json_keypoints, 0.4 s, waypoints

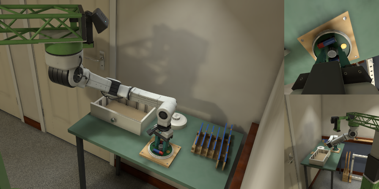R 774 -37 862, 0 0 -100, 50 -87 0, 42. Base. Camera 326 -1011 1826, 27 81 -52, 96 -28 6
{"arm": {"points": [774.6, -37.0, 982.4, 759.0, -10.4, 862.3, 790.0, -64.2, 862.4]}, "base": [0.0, 0.0, 0.000]}

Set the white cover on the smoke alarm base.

{"arm": {"points": [781.0, -30.1, 1018.8, 760.2, 6.9, 899.0, 801.9, -65.7, 898.6]}}
